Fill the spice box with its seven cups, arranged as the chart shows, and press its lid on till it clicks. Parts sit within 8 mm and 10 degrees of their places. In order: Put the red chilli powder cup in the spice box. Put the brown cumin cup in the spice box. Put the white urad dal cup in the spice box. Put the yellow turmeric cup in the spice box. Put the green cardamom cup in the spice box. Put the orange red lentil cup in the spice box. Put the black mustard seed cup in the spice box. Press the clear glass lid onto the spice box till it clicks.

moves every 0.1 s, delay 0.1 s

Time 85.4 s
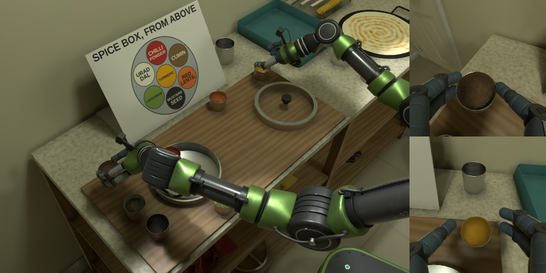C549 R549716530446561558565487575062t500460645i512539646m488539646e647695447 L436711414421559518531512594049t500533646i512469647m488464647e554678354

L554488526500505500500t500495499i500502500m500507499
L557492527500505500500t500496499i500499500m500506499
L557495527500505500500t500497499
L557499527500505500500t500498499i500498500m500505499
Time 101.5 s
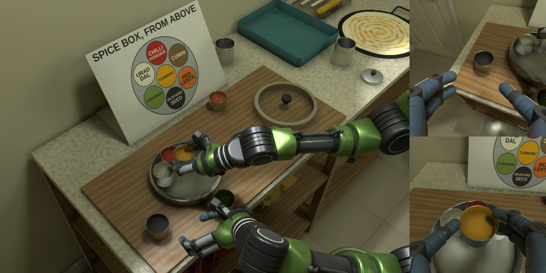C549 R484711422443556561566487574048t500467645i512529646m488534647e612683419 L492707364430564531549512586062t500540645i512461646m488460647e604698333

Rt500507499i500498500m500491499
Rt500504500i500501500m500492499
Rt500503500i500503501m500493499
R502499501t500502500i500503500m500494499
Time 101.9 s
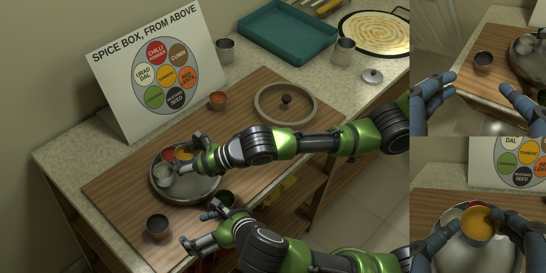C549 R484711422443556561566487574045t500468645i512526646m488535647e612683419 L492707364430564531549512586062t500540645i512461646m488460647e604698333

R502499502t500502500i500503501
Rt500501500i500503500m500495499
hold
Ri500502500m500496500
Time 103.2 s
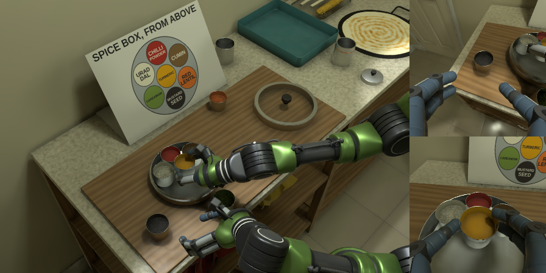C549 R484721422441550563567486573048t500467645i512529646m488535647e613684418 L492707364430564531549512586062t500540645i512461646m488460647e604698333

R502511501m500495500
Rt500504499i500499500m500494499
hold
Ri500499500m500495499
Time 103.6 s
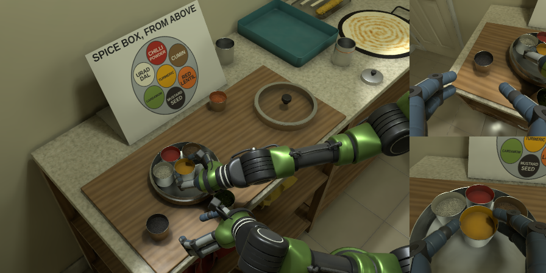C549 R484726422441550563567486573048t500466645i512529646m488534647e613683418 L492707364430564531549512586062t500540645i512461646m488460647e604698333

hold
Rt500502500m500497500
Rt500500501m500499500
Rt500498500i500502500m500501500
Rt500497500i500504500m500503500
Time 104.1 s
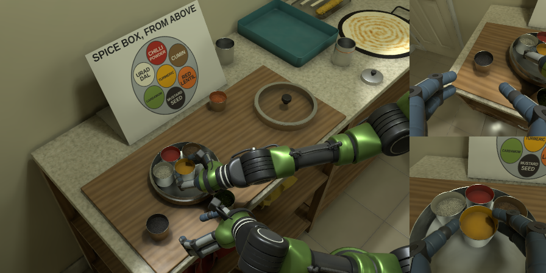C549 R484726422441550563566486573049t500466646i512529646m488535647e613683418 L492707364430564531549512586062t500540645i512461646m488460647e604698333

R501494500t500496500i500505500m500504500 L503500504500501500500
R501486500t500495500i500508500m500505500 L507501510500503500500
R502474504m500502500 L513502521500506500500
R505464510500498500500 L520504534500510500500
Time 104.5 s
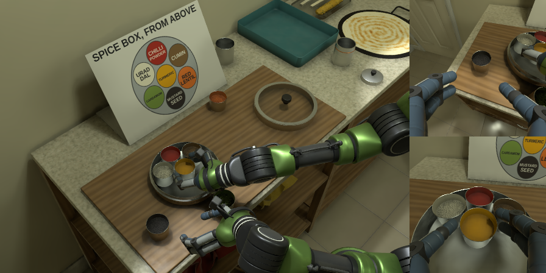C549 R484723422441550563566486573058t500461646i512535646m488539647e613683418 L493707366430564532551512585062t500540645i512461646m488460647e604698333

R509464524500495499500i500503501 L525507544500513500500
R515473542499490498500 L529510550500515500500
R519483556499487498500i500501500 L529514551500515500500
R522489563498485498500 L529517549500515500500
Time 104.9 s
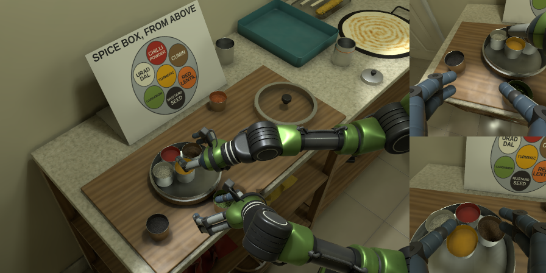C549 R488713431437552558561485578062t500460646i512539647m488539647e618687422 L501710381436564542563512577062t500540645i512461646m488460647e607698333

R522491564498485498500 L524517542500513500500
R522493564499484498500 L519513532500510500500
R522497564499484498500 L512509520501506500500
R522501564499484498500 L507504510
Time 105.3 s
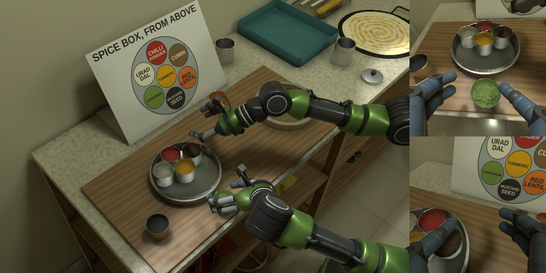C549 R495710453429555545545485588062t500460646i512539646m488539647e626691432 L509715395443565550573513567062t500540645i512461646m488460647e609698333

R522505564498485498500
R521507564498485498500
R520509563499485498500
R520510560499486497500
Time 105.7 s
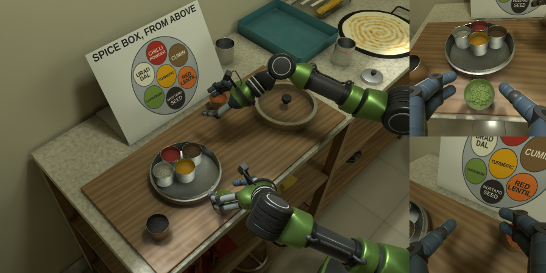C549 R502712475424557530527486595062t500460646i512539646m488539647e629691442 L510716397443564552574512566062t500540645i512461646m488460647e610698332

R518509552499488498500
R514507540499491498500
R509504526499494499500
R505501513500497499500
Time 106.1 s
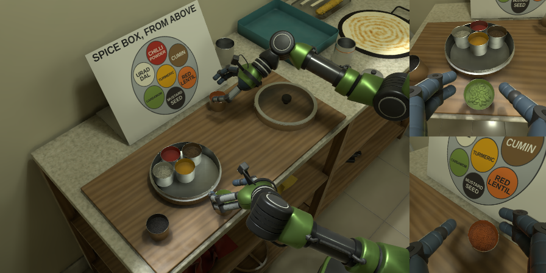C549 R508716491422559519514487598062t500460646i512539646m488539647e627688452 L510716397443564552574512566062t500540645i512461646m488460647e610698332

hold
hold
hold
hold
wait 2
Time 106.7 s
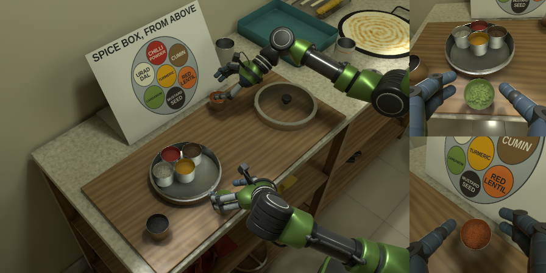C549 R509716494422560517511487599062t500460646i512539646m488539647e626687454 L510716397443564552574512566062t500540645i512461646m488460647e610698332

R500499499
hold
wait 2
L501504500t500504501i500495501m500496500
L502510500t500507501i500493501m500494500
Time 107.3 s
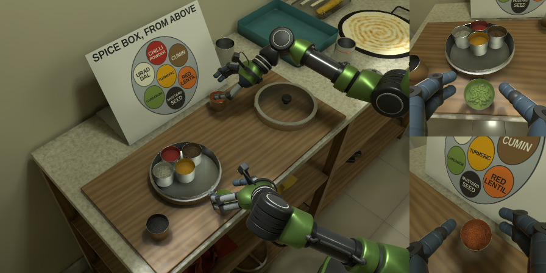C549 R509716494422560517511487599062t500460646i512539646m488539647e626687454 L510716397443564552574512566062t500540645i512461646m488460647e610698332

L502517500t500507500i500493500m500494500
R501499499 L502521500
L502520500
L502517500
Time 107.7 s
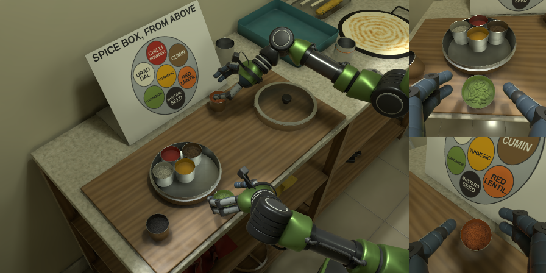C549 R509716494422560517511487599062t500460646i512539646m488539647e626687454 L511721397443564552574512566075t500547646i512455647m488455647e611698332

L501510500
hold
hold
hold
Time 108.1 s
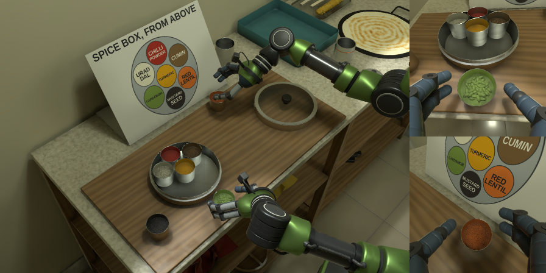C549 R509716494422560517511487599062t500460646i512539646m488539647e626687454 L511726397443564552574512566076t500547645i512454646m488454647e612698332

Lt500496500i500504500m500504500
L501500499t500488500i500512500m500512500
Lt500488500i500512500
Lt500499500i500501500m500501500
L501500500t500494499i500505499m500505499
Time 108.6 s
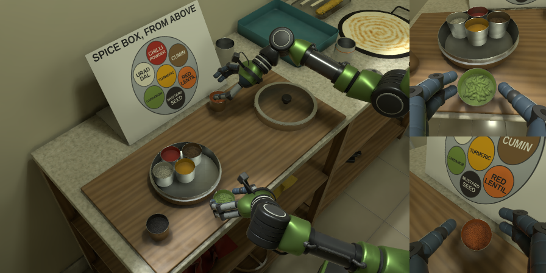C549 R509716494422560517511487599062t500460646i512539646m488539647e626687454 L511726397443564552574512566056t500537645i512464647m488464647e612698332

L501498500t500496500i500503500m500504500
L501492500t500494499m500505499
L501483500t500489498i500509499m500509499
L499470500500501500500t500482496i500513498m500514497
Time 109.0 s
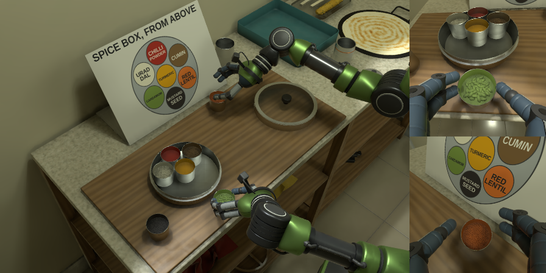C549 R509716494422560517511487599062t500460646i512539646m488539647e626687454 L511725397443564552574512566052t500535645i512466646m488466647e612698332

L496461501
L482461505501503501500i500509498m500517497
L468470510501505501500t500492499i500502500m500515498
L454482514502507502500t500496500i500497501m500513499
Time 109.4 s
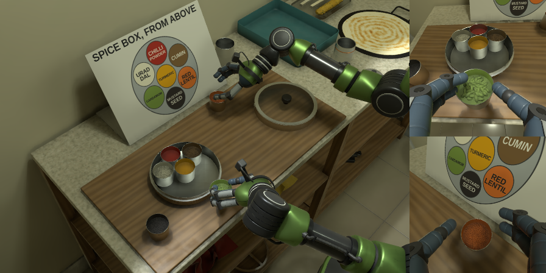C549 R509716494422560517511487599062t500460646i512539646m488539647e626687454 L509714398444564553575512565042t500529644i512478644m488463647e607698333

L447492517503509502500t500498500i500494502m500511499
L446498517503509503500t500498500i500494501m500509499
L449499515503508503500t500499500i500495501m500508499
L460500512502506502500i500496501m500507499
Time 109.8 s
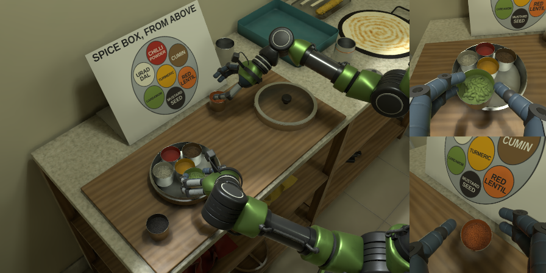C549 R508716494422560517511487599062t500460646i512539646m488539647e626687454 L489710404449561561581512557046t500532645i512474646m488465647e587696338

L472499509501505502500t500499500m500506499
L485499505i500498500m500505499
Li500498500
Lt500498500
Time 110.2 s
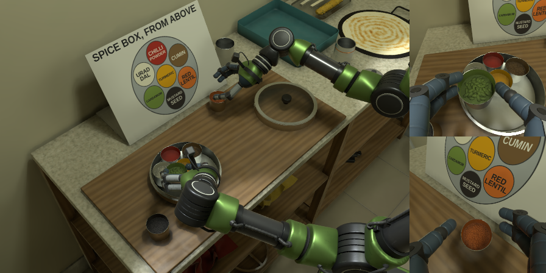C549 R509716494422560517511487599062t500460646i512539646m488539647e626687454 L480711408451559564584513552049t500534646i512470646m488466647e575692341

hold
Lt500496499i500501500m500506499
L501500500t500495499
L503507500i500502500m500506499
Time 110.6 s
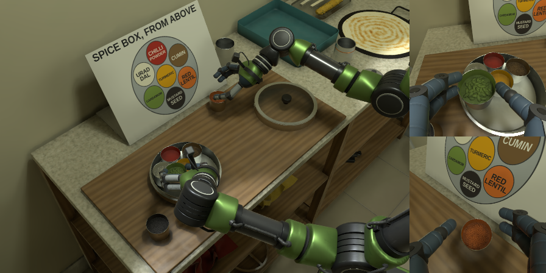C549 R509716494422560517511487599062t500460646i512539646m488539647e626687454 L480710408451559564584513552049t500534646i512470646m488466647e575692341

L504515499
L504525499t500497500i500500499
L502531499i500499500m500505500
L501530499t500498499
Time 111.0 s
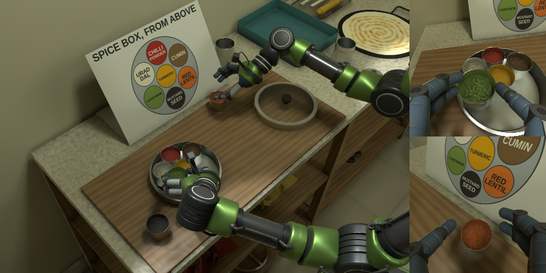C549 R509716494422560517511487599062t500460646i512539646m488539647e626687454 L480716408451559564584513552048t500534646i512471646m488466647e576692341

L501524499m500504500
L501514500i500499500
L502506500t500496500m500505499
Lt500494500i500502500m500507499
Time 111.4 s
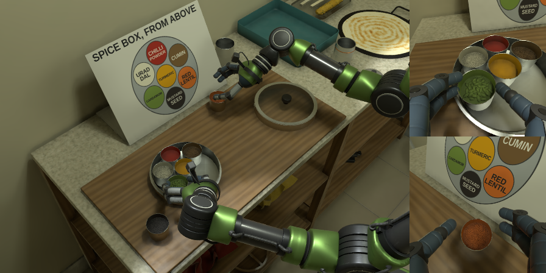C549 R509716494422560517511487599062t500460646i512539646m488539647e626687454 L480724408451559564584513552049t500534645i512470646m488466647e577692341

Lt500492499i500504499m500509498
hold
R500501500t500496500i500504500m500504500 Lt500496499i500501500m500506499
R501505499t500493500i500507500m500507500 Lt500499500i500498501m500502500
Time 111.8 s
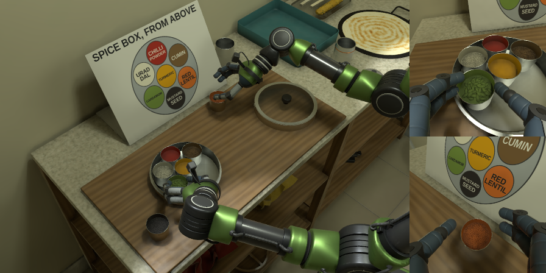C549 R509716494422560517511487599062t500460646i512539646m488539647e626687454 L480724408450559564584514552046t500532645i512473645m488465647e577692341

R501510499 L501500499t500501500i500497500m500499500
R501517499 Lt500503500i500496500m500498500
R500522499 L501499499t500504500i500495500m500496500
R500522499 L501491499t500505500i500494500m500495500
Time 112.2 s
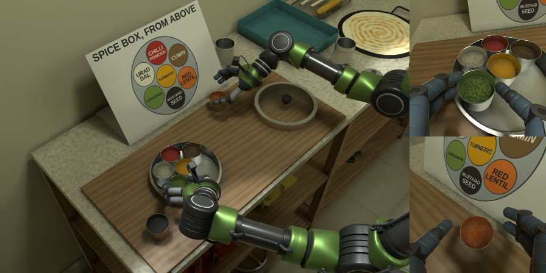C549 R509720494422560517511487599075t500453646i512545646m488545647e626687454 L480724408451559564584514552051t500535645i512470646m488464647e577692341

R500518499 L500481498t500505500i500492500m500493500
R501511499 L498470493500498499500m500497500
L495467484500496499500i500496501m500501500
L488477468499491499500m500502500
